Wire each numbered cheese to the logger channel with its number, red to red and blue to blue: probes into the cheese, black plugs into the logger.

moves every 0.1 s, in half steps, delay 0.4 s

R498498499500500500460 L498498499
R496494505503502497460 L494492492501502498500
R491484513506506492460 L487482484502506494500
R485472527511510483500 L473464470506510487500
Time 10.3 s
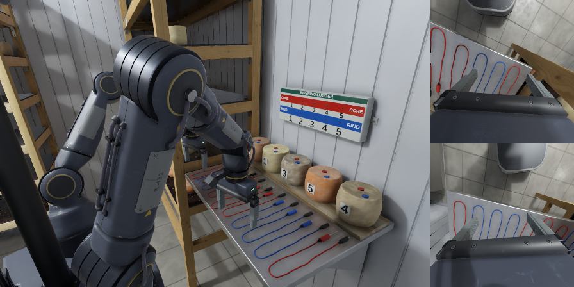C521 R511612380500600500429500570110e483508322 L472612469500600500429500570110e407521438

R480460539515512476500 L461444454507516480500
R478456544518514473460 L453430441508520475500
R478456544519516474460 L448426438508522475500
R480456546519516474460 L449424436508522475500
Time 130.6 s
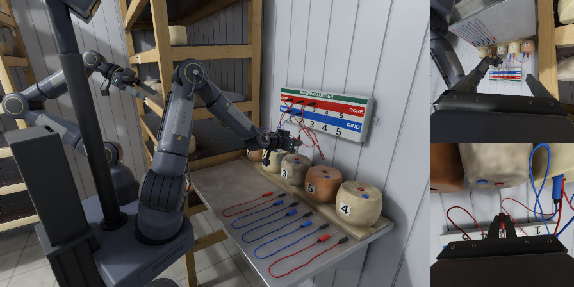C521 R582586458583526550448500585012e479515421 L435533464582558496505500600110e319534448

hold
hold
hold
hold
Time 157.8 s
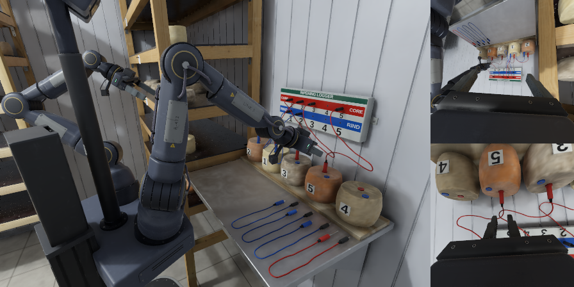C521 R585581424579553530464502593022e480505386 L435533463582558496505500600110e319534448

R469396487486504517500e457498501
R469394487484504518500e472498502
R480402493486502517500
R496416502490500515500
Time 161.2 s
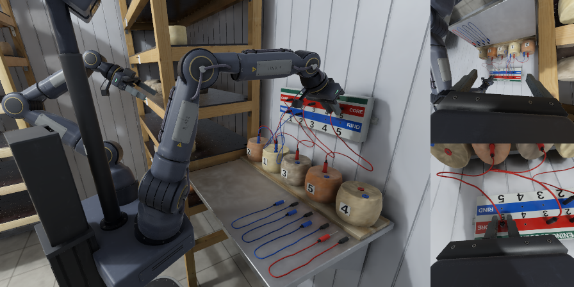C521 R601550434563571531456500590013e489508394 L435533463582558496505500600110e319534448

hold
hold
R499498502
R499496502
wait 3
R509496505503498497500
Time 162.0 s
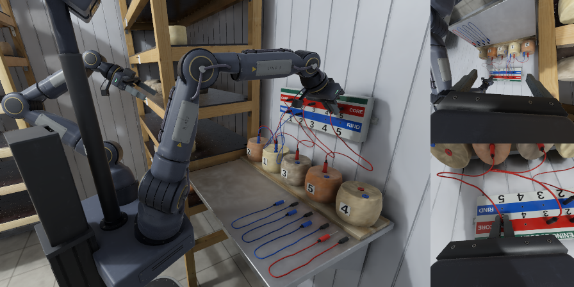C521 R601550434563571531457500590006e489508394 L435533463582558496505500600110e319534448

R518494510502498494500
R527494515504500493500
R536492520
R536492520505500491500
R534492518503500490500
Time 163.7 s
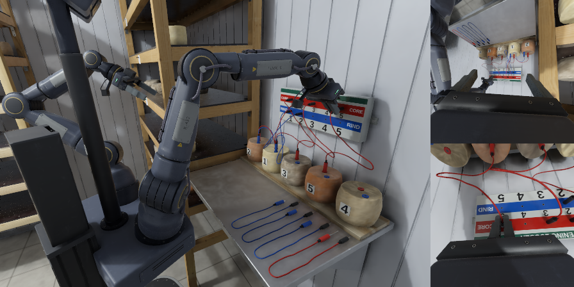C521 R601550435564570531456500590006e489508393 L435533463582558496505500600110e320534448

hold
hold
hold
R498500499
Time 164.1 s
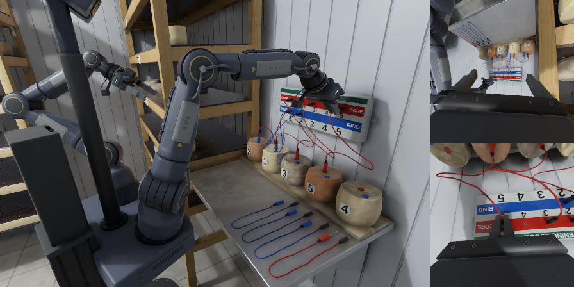C521 R601550435564570531457500590012e488508393 L435533463582558496505500600110e319534448

hold
hold
hold
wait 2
R500498497
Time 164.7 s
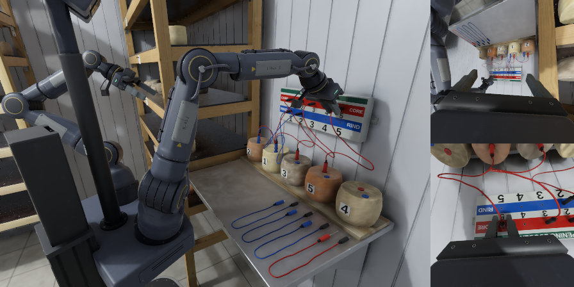C521 R600550434564570531456500590018e488508393 L435533463582558496505500600110e319534448

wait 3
R487486494
R470474485499500502508
R442466472492504506500e460484474
R418470457484508515500e448482472
R401486447475512523500e445484472
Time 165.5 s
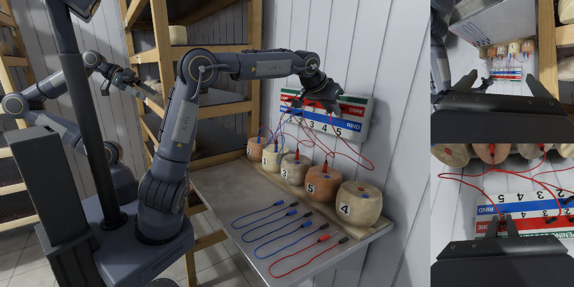C521 R601550434564571531456500590018e488508393 L435533463582558496505500600110e319534448

R391508439468516528500e448488477
R396532443470516527500
R406554450472514524500
R438582465486506514500
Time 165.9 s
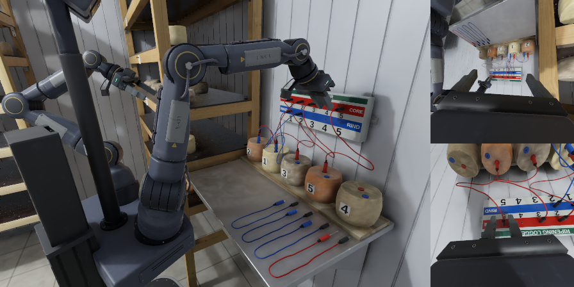C521 R588544428560577523459504591026e481505388 L435533463582558496505500600110e319534448

R465604483499500504500
R490612497508496496500
R500612503512494492500
R503614505513492490500
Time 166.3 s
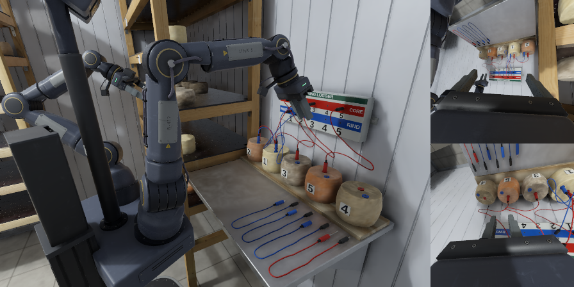C521 R568552417547588502467516593026e471503382 L435533463582558496505500600110e320534449

R503612505513492490500
R505614507515492492500
R505610507515492492500
R505598504512494492500
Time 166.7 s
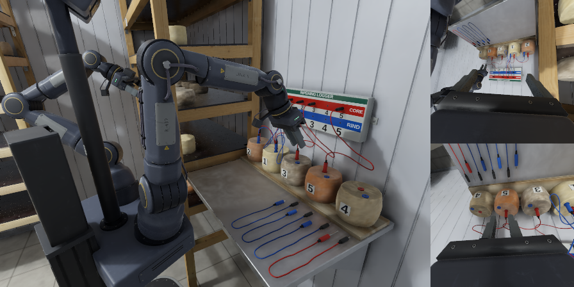C521 R566575417550586509464512593026e470503378 L435533463582558496505500600110e319534448

R503586505509494492500
R503578505511494493500
R503578503510496495500
R503570500507496495500
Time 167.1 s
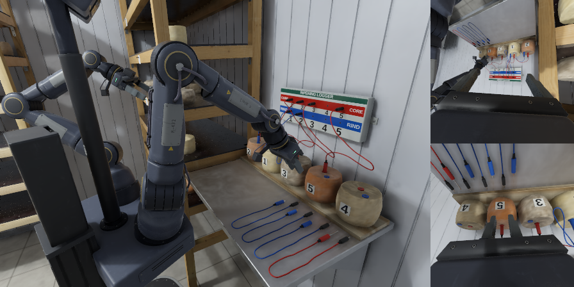C521 R567598418554582520460505591026e477504379 L435533463582558496505500600110e319534448

R499560502505496497500
R499542502504498498500
R499522502
hold
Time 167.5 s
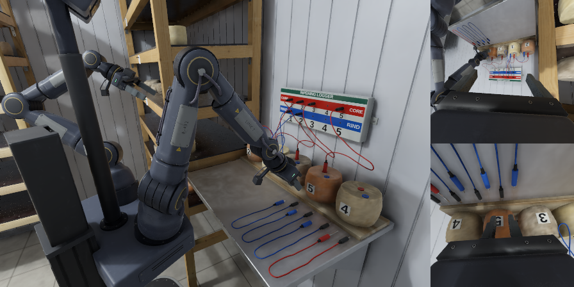C521 R568615419557578526457501590026e488507383 L435533463582558496505500600110e319534448

hold
hold
R500510497
R498522499
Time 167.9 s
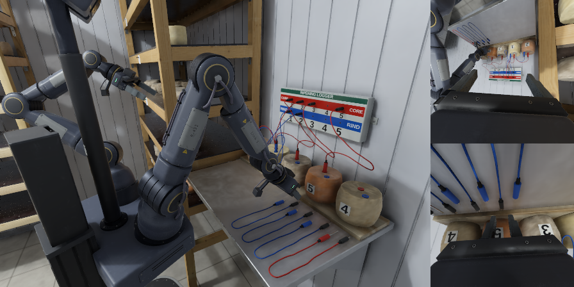C521 R568623419558577529456500590026e497511384 L435533463582558496505500600110e319534448

R498534499
R499536502
R498536499501500498500
R498528499
R497516497
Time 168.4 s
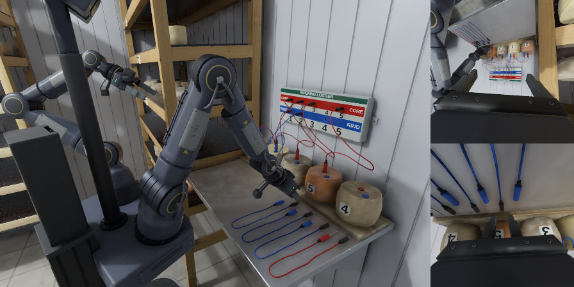C521 R568625419558577529456500590026e499512385 L435533463582558496505500600110e319534448

hold
hold
R500502500500500500474
hold
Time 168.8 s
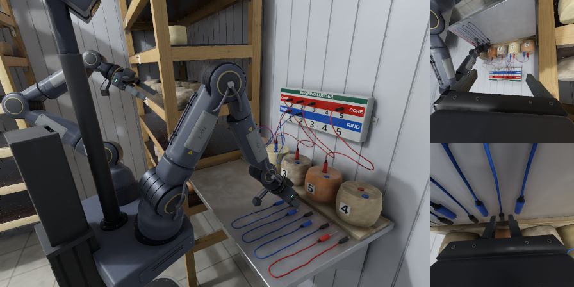C521 R568632419558576529456500590026e505516389 L435533463582558496505500600110e319534448

hold
hold
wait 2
R499502502
hold
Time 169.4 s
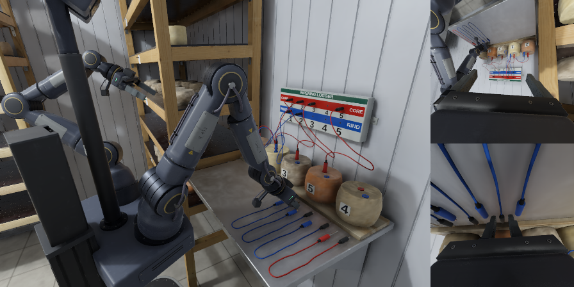C521 R568632419559576529456500590025e505516389 L435533463582558496505500600110e319534448

hold
R497486500
R492466501499500502500
R486434504
R481414510
R480416517
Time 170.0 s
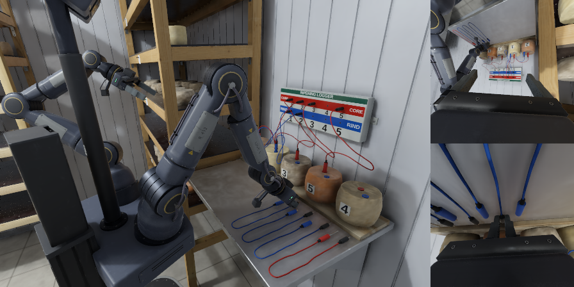C521 R568632419559576529456500590011e505516389 L435533463582558496505500600110e319534448

R482430521
R485438524
R485438524
R485432527
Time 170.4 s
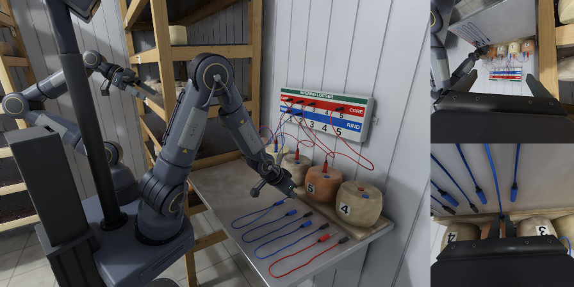C521 R565621420558576529456500590011e494510385 L435533463582558496505500600110e320534449

R484428528
R480418533
R476408537e418492517
R474400540e419496518
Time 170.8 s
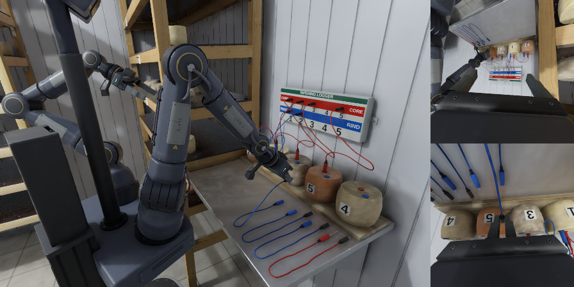C521 R562607425558576529456500590011e480505385 L435533463582558496505500600110e320534448

R474398540500500500500
R475400539
R476400540
R488404545
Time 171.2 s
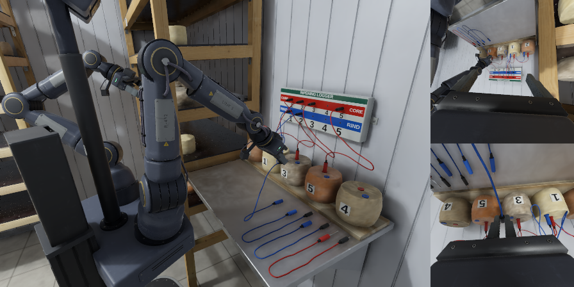C521 R558591431558576528456500590011e465502386 L435533463582558496505500600110e320534449

R505412549
R538442551
R569476551
R583500544
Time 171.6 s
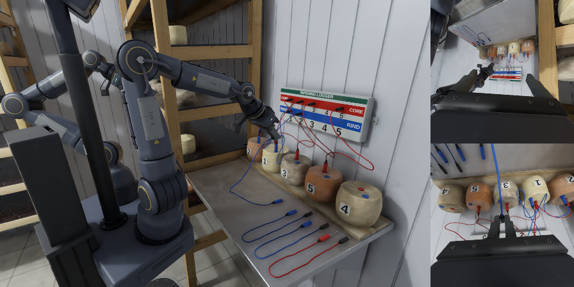C521 R552570440558576528456500590011e451503389 L435533463582558496505500600110e319534448

R577508536
R566508530
R563508527
R562508526
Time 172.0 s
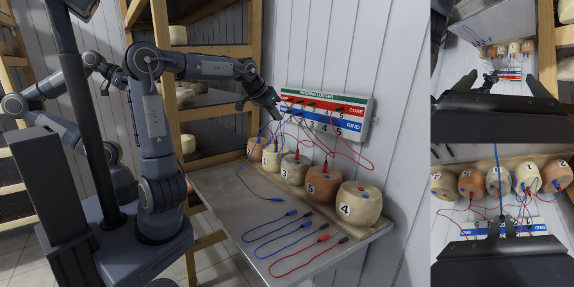C521 R559557450558577528456500590011e457503397 L435533463582557496505500600110e319534448

R557510522
R546508508
R531504492
R514500486
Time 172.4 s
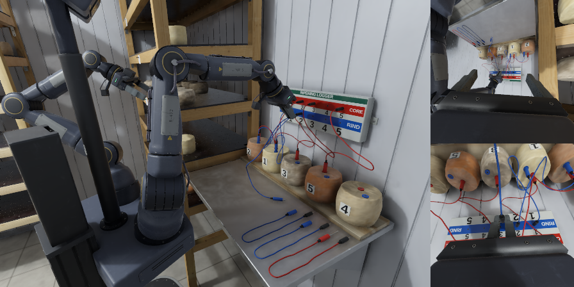C521 R573559458558577528456500590011e470507406 L435533464582557496505500600110e319534448

hold
hold
hold
hold
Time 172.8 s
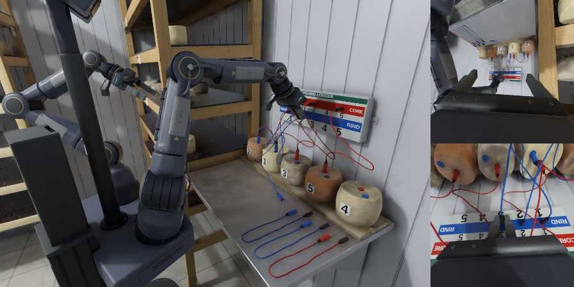C521 R583561460558577528456500590011e478510411 L435533464582558496505500600110e319534448

hold
hold
R507500504500502500500
R515500507
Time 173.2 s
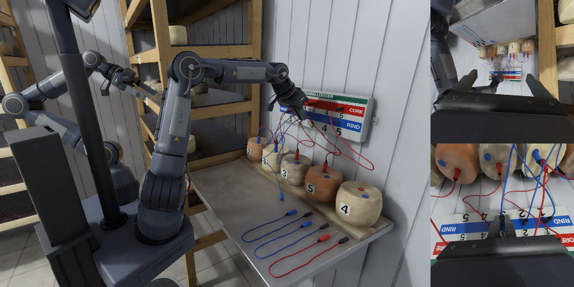C521 R584561459558576528456500590011e479510410 L435533464582558496505500600110e319534448

R521500510
R521498510
R520498507501500498500
R518498507
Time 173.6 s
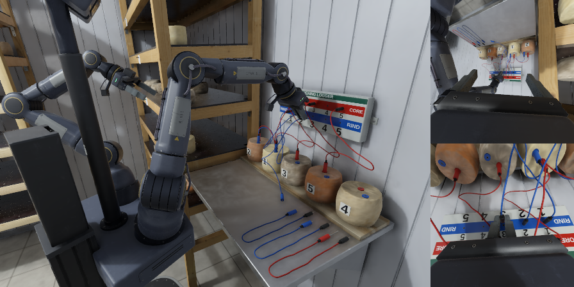C521 R584561459558576528456500590011e479510411 L435533463582558496505500600110e319534448

R518498507
R519498508
R522496511501500496500
R525494511502500494500
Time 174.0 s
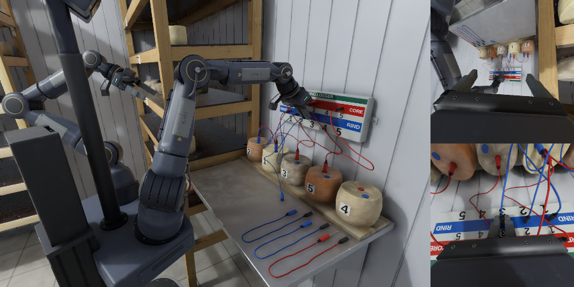C521 R589561462558576528457500590011e483512414 L435533464582558496505500600110e319534448

R531492513504500493500
R532492514
R534492516505500491500
R527494512
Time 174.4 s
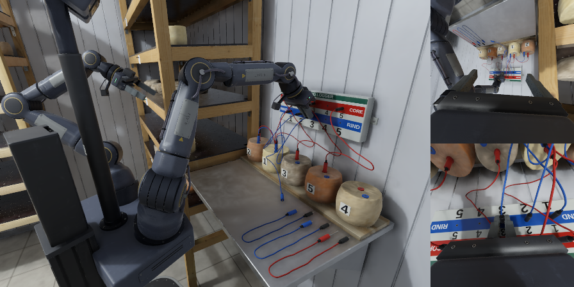C521 R592561463558576528457500590010e486514416 L435533463582557496505500600110e319534448

R507498501501500496500e490500505
R491502495500500500500e483496501
R490502494499500502500e488494498
hold
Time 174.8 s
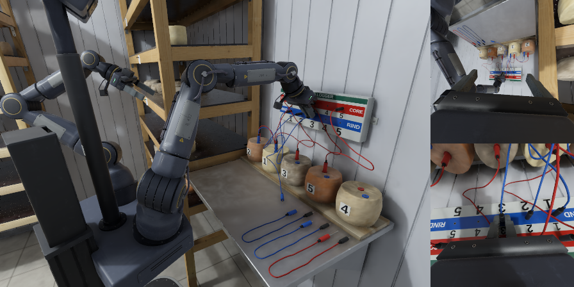C521 R594560464559576528456500590012e488516417 L434532463582557496505500600110e319534448

hold
hold
R494502498499500504510
R494502498499500504505
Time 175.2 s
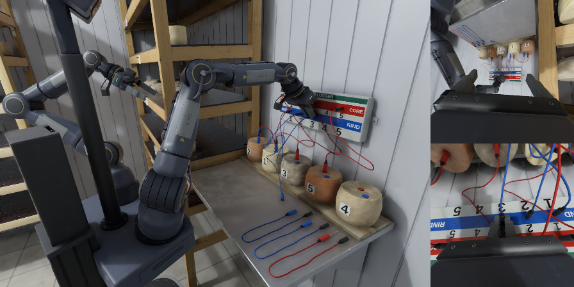C521 R594560464560575529457500590011e486515417 L435533464582558496505500600110e320534449

R475510486499500502500
R456516478
R461510480
hold
